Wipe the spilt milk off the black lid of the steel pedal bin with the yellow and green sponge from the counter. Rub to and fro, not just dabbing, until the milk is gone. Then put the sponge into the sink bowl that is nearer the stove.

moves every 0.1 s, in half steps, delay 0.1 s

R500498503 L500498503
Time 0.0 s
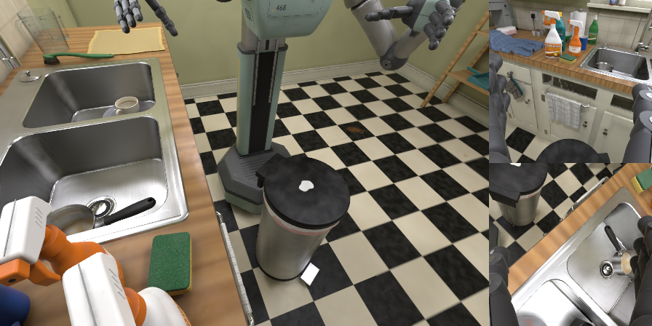C547 R446548409544574449465462415126t500425645i523574647m500574647r477574647e473449442 L591538392426507433433502574126t500576645i523426647m500426647r477426647e654590484

R503502489496500504500t500503500i500496500m500496500r500496500e508498503
R504506468491500511500t500507500i500493500m500493500r500493500e517494509
R509512443487500518500t500510500i500490500m500490500r500490500e530498496
R512516424483500525500t500511500i500490500m500490500r500490500e541506473
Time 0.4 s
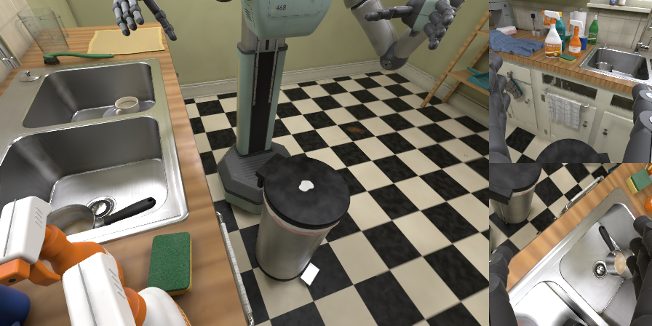C547 R447550401539574445468454417118t500431646i523566647m500566647r477566647e476449443 L591538393426507433433502574126t500576645i523426647m500426647r477426647e654590484

R513518411481500530500t500509499i500490499m500490499r500490499
R515522401480498534500t500507499i500489499m500489499r500489499
R515524395481498538500t500506500i500489500m500489500r500489500
R512524395483498539500t500506500i500495500m500495500r500495500
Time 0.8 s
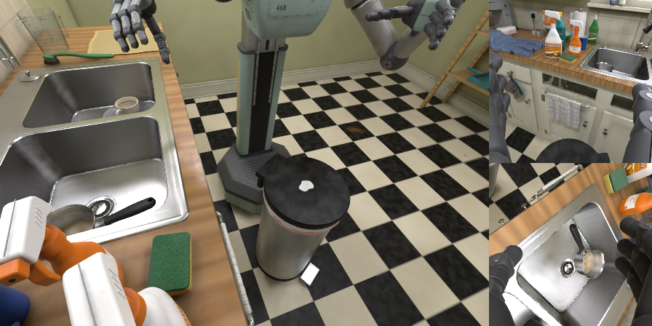C547 R450555380522573435483438424095t500440645i523553646m500553646r477553646e489453431 L591538392426508433433502574126t500576645i523426647m500426647r477426647e654590484

R512524395483496539500t500507500i500495500m500495500r500495500e580544441
R511526397483494542500t500508500e582552444
R509528393484494544500t500501500i500497500m500497500r500497500e590564443
R508530391486492545500t500513500i500490500m500490500r500490500e591574444
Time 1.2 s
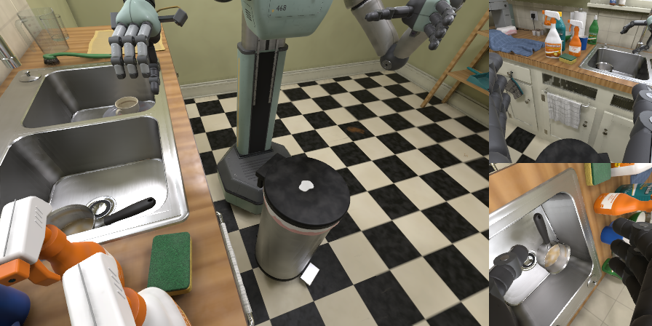C547 R451561356503569428507428431085t500447645i523549646m500549646r477549646e506464419 L591538393426507433433502574126t500576645i523426647m500426647r477426647e654590484

R506532393484490547500t500500499i500499500m500499500r500499500e581582448
R504534395480486548500t500503499e557574455
R498538401474480551500e527570454
R491540405468472553500
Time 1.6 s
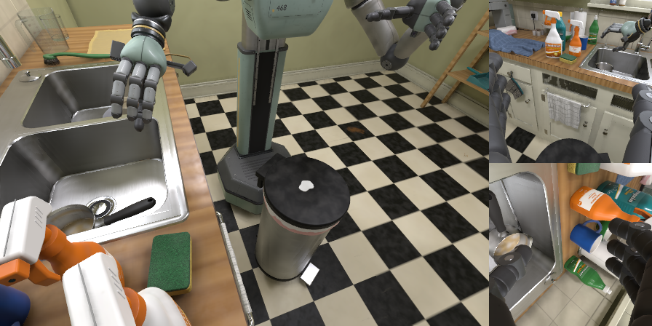C547 R452568333489557418540427444079t500450645i523547646m500547646r477547646e517479409 L591538392426507433433502574126t500576645i523426647m500426647r477426647e654590484

R488538419470464558500
R492528441477462562500
R496518456484460566500
R502510467490460569500
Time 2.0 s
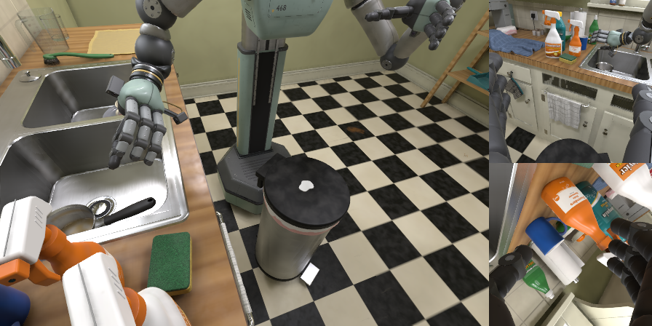C547 R451575318493538408582449473079t500450645i523548646m500548646r477548646e518498397 L591538392426508433433502574126t500576645i523426647m500426647r477426647e654590484

R503506477494462568500e524594479
R504502484495462569500
R506498489495462569500
R506496492495462569500
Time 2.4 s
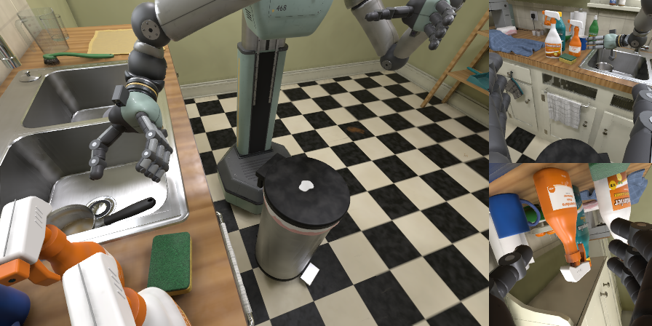C547 R452575314503533406600497502079t500450645i523548646m500548646r477548646e523520394 L591538392426507433433502574126t500576645i523426647m500426647r477426647e654590484

R507496496497464568500
R507494499497464568500
R507490501497462568500e489632508
R507490501495460566500e474646517
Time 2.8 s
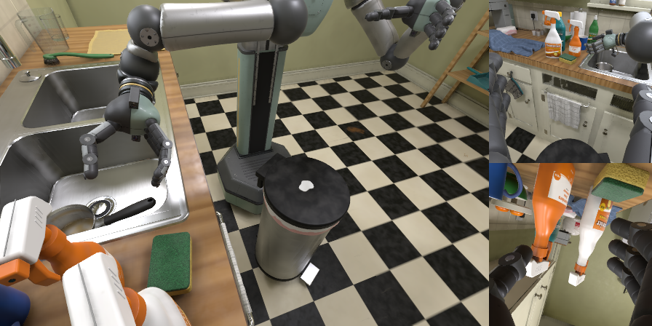C547 R455574312512536407584546528079t500450645i523548646m500548646r477548646e523546395 L591538393426507433433502574126t500576645i523426647m500426647r477426647e654590484

R510492501494460565500e470626524
R510492501492462566500e473590524
R510492501491462568500e477564520
R510494499491462568500e483542514
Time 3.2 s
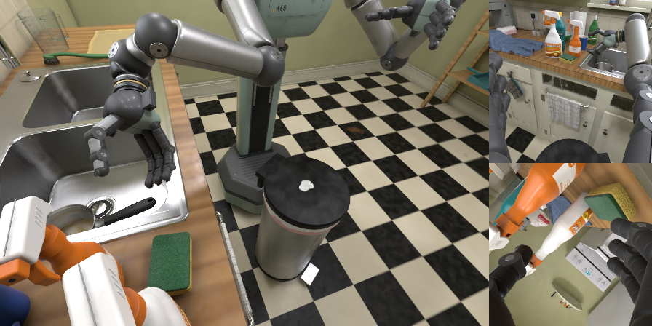C547 R458574312520540411539580545079t500450645i523548646m500548646r477548646e516570400 L591538392426507433433502574126t500576645i523426647m500426647r477426647e654590484

R511498494491462568500e489530514
R511500492492462566500e491524511
R513502490492462566500e493520510
R514504489491462568500e494518511
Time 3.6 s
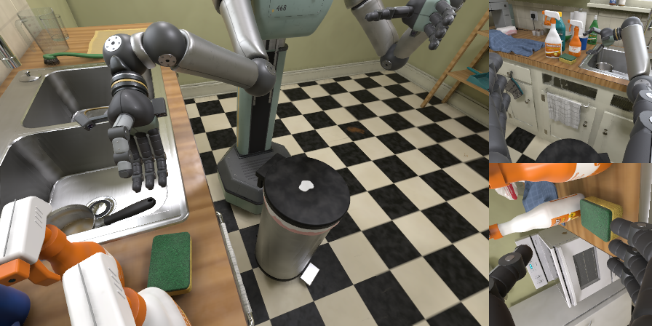C547 R461574310523547415482588544079t500450645i523548646m500548646r477548646e512577403 L591538392426507433433502574126t500576645i523426647m500426647r477426647e654590484

R516506487491462568500
R516508485494464565500
R517512483495462566500
R517514480497462565500
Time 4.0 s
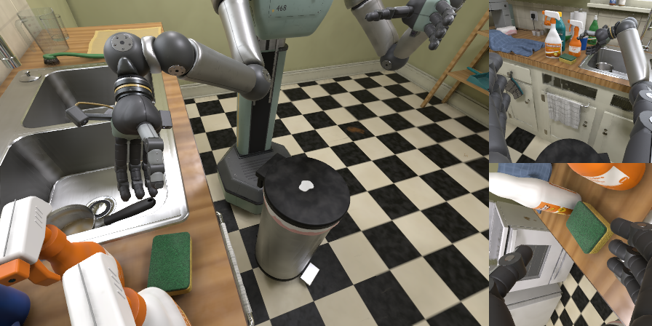C547 R465577306521556420430566527079t500450645i523548646m500548646r477548646e509582406 L591538392426507433433502574126t500576645i523426647m500426647r477426647e654590484

R517516478498460566500
R520518475501458566500
R520520475501462561500
R517520478502466551500
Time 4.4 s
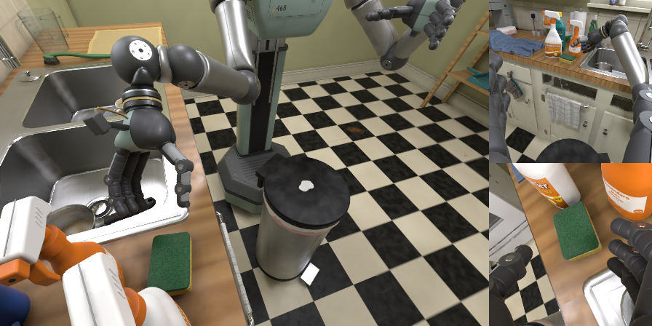C547 R469581300515565426403524501079t500450645i523548646m500548646r477548646e501587408 L591538392426507433433502574126t500576645i523426647m500426647r477426647e654590484

R513516482504472541500
R509510486504480530500
R506506492503488517500
hold
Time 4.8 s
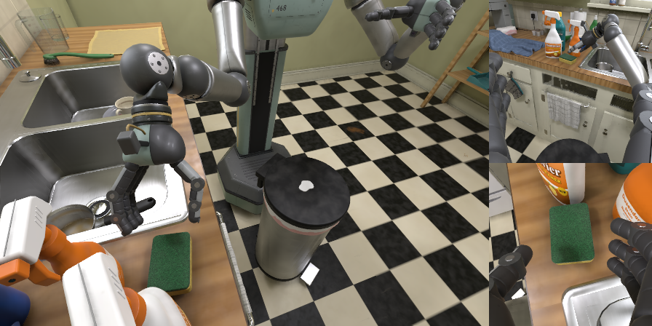C547 R471585297511571430401501485079t500450645i523548646m500548646r477548646e496589408 L591538392426507433433502574126t500576645i523426647m500426647r477426647e654590484

R500498503499500501500
hold
hold
hold
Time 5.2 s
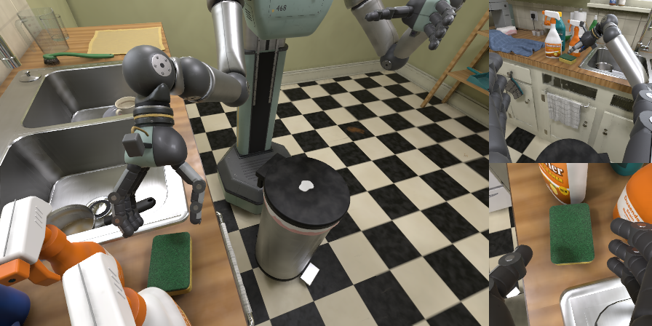C547 R471585297510571430401500485079t500450645i523548646m500548646r477548646e496589408 L591538393426507433433502574126t500576645i523426647m500426647r477426647e654590484

hold
R499496504
R499494504
hold
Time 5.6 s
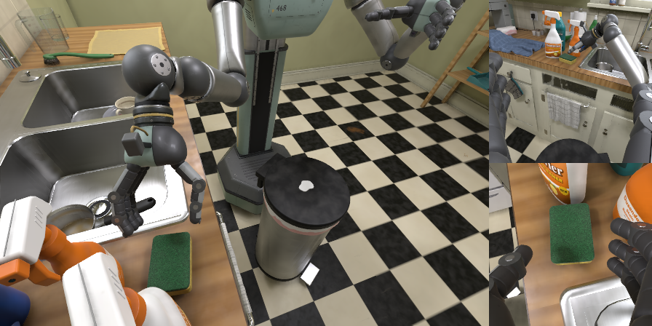C547 R471585297510571430401500485079t500450645i523548646m500548646r477548646e496589408 L591538392426507433433502574126t500576645i523426647m500426647r477426647e654590484

hold
hold
R501510493503498500500
R504524482507498501500
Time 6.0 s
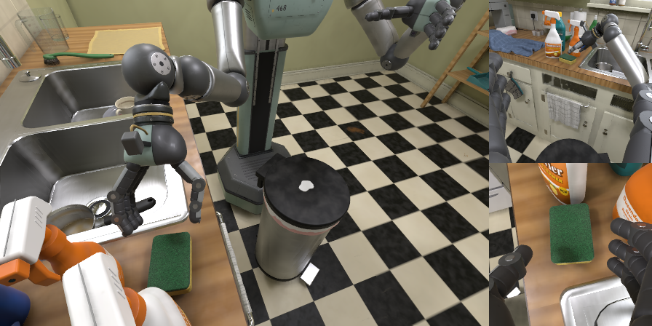C547 R471585297511571431401500485079t500450645i523548646m500548646r477548646e496588407 L591538393426507433433502574126t500576645i523426647m500426647r477426647e654590484

R506538472510500501500
R506544469510500501500
R504542473
R504536482503500500500
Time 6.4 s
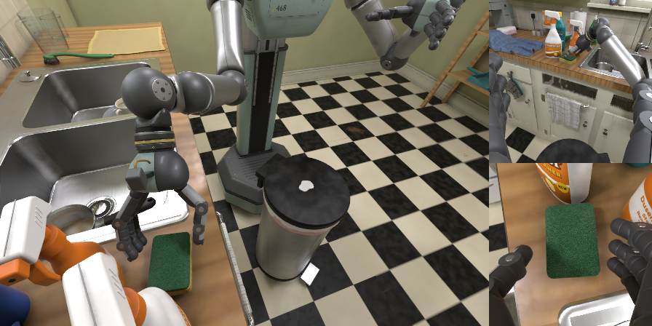C547 R472595290510576435401500485079t500450645i523548646m500548646r477548646e495585405 L591538392426507433433502574126t500576645i523426647m500426647r477426647e654590484

R504524487503500500500
R501514493
R500508500
R500502503
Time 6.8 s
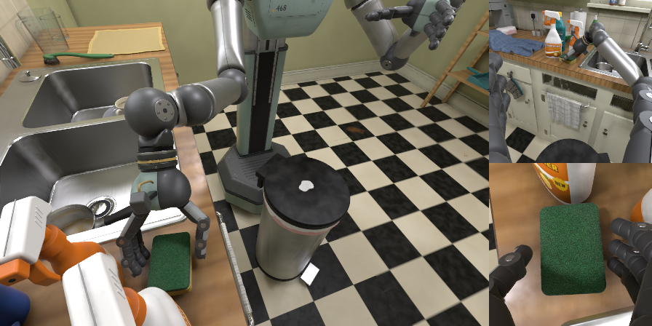C547 R473599288510577437401500485079t500450645i523548646m500548646r477548646e495584404 L591538392426507433433502574126t500576645i523426647m500426647r477426647e654590484

hold
hold
R500496500t500503500i500496500m500496500r500496500
R500494500t500507500i500493500m500493500r500493500
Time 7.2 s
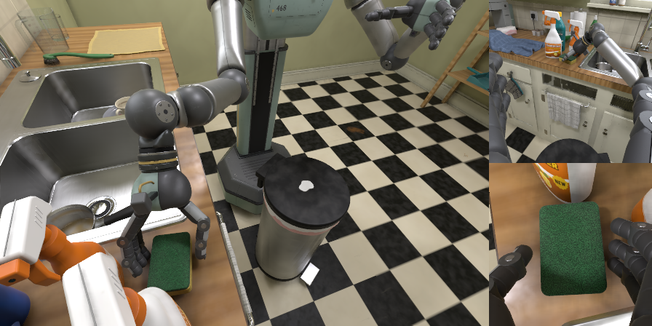C547 R473599288510577437401500485079t500451644i523547646m500547646r477547646e495584404 L591538392426507433433502574126t500576645i523426647m500426647r477426647e654590484

Rt500510500i500489500m500489500r500489500
Rt500511500i500488500m500488500r500488500
Rt500509500i500488500m500488500r500488500
Rt500510500i500488500m500488500r500488500
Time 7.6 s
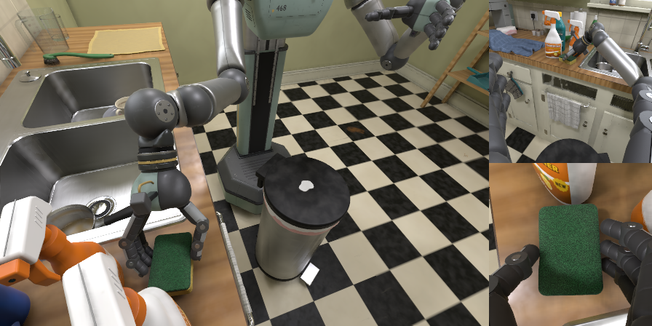C547 R473599288510577436401500485057t500460645i523535646m500535646r477536647e495584404 L591538392426507433433502574126t500576645i523426647m500426647r477426647e654590484

Rt500511500i500488500m500488500r500488500
Rt500512500i500490500m500489500r500488500
Rt500505500i500495500m500495500r500495500
Rt500498500i500497500m500494500r500494500
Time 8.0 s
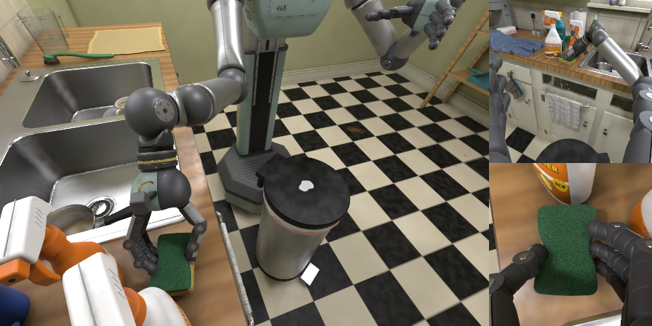C547 R473599288510577436401500485043t500466645i523523646m500527647r477528647e495584404 L591538392426507433433502574126t500576645i523426647m500426647r477426647e654590484

R500500500t500506499i500498500m500496499r500495499
R501498501t500519495i500492498m500490497r500489497
R499482510t500532490i500487496m500484495r500484495
R498466521t500533488i500486495m500483495r500482494
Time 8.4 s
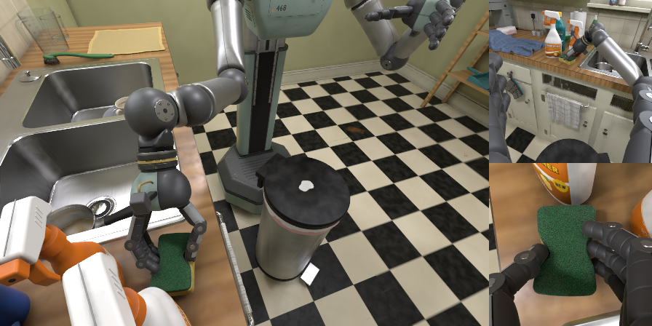C547 R473597288510577437401500485031t500474644i523516645m500522646r477523646e495584404 L591538392426507433433502574126t500576645i523426647m500426647r477426647e654590484

R505452537499502499500t500527489i500488496m500483495r500483495
R521446547499504496500t500519492i500492498m500485496r500484496
R552456553499506493500t500511496i500497500m500488497r500487497
R577476553499508493500t500504500i500502503m500492499r500491499
